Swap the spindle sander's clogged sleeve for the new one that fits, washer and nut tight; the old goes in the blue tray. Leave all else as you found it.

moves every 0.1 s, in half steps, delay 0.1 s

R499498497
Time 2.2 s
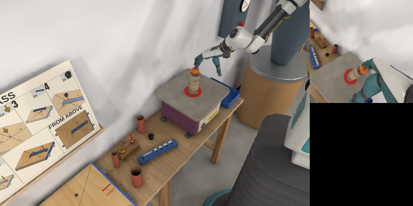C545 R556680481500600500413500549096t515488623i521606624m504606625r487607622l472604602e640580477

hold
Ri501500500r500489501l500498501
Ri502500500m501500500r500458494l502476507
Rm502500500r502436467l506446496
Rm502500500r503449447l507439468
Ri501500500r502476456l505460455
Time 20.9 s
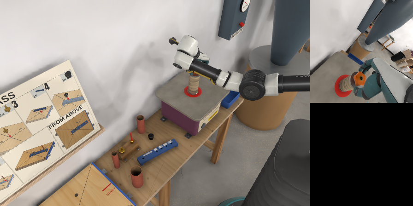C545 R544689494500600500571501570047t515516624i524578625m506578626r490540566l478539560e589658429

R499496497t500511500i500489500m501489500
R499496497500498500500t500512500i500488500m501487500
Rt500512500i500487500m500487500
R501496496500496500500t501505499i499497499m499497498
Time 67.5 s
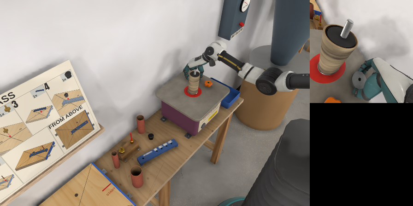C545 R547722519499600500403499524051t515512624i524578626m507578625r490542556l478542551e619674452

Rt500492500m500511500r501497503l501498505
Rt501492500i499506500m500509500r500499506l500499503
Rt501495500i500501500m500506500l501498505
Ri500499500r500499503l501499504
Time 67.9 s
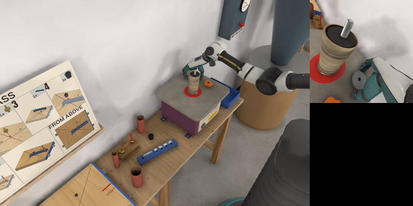C545 R547722519499600500403499524069t515504624i524588625m507588625r490540561l478541555e619674452

Rt501500500i500499500r500500505l501499505
Rt500507500i500498500m500497500r500500503l500500502
Rt500514500i499496500m500494500r500501500l500500499
R501482498t500520499i499493500m500490499r500500497
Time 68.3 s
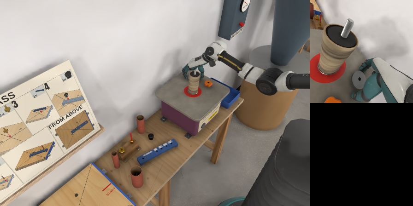C545 R548722519499600500403499524068t515505624i524586625m507589625r490540565l478539559e619675452

R501458498500504500500t500515499r500500497l501501497
R501426498500506500500t500493500i501504500m500503500r500500502l500500502
R502404497500508500500i501506500m500506501r500500502l500500502
R502390497500510500500
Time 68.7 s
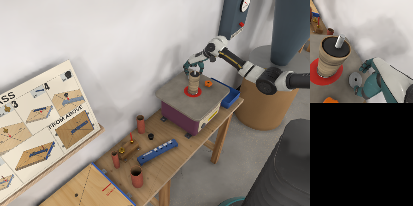C545 R548713520500600499403500526054t515515624i523583625m507584625r490540564l479540558e619674452

R502386497500510500500r500500501l501500501
R501388488500512500500
R498394474500512500500r500500501
R492412447500514500500
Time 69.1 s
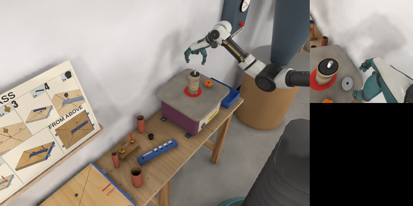C545 R548692519499600500406499533065t515507624i524587625m507587625r490540565l479539559e618671454

R488442417500516500500
R487474397498516499500
R486490395498516499500
R488510413499512497500
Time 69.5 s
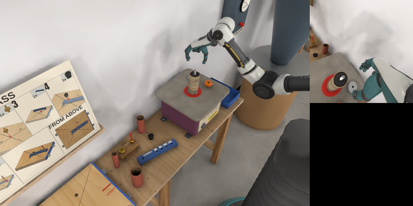C545 R545682503499600500410499543065t515507624i524587625m507587625r490540566l479539560e614675447

R493534442499508497500
R496554473
R499564490
R501564496
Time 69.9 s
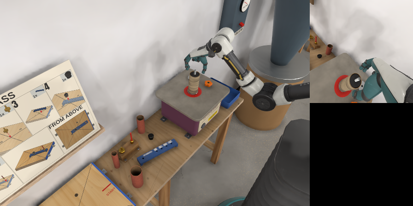C545 R544689494500600500412500548065t515507624i524587625m507587625r490540566l479539560e612682436

R501558496
R501540496
R501518496
hold
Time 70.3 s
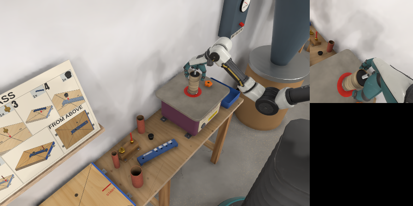C545 R544700493500600499412500548065t515507624i524587625m507587625r490540566l479539560e615687434

R499496497
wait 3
Rt500506500i500495500m500495500
hold
Ri500495500m500495500
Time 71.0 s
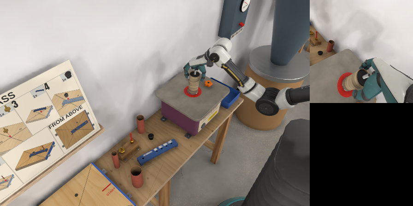C545 R544700493500600500412500548060t515509624i524584625m507585625r490540566l479539560e616687433

Rt500504500i500495500m500495500
Rt500504500i500495500m500495500
Rt500504500i500495500m500495500
Rt500504500i500499500m499500500
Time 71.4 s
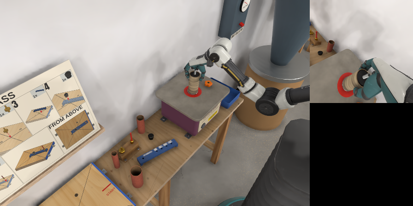C545 R544700493500600500412500548049t515514624i524578625m506579625r490540566l479539560e616687433

Rt500506500i499497500m500497500
Rt501518497i499491499m500491498r500501498l500500498
Rt502529493i499485497m500485496r500500497
R501482498t502530492i499484497m500484495l500500497
R501452498t502531492i498482497m499482495r500500497
R501422498r500500497l501501498
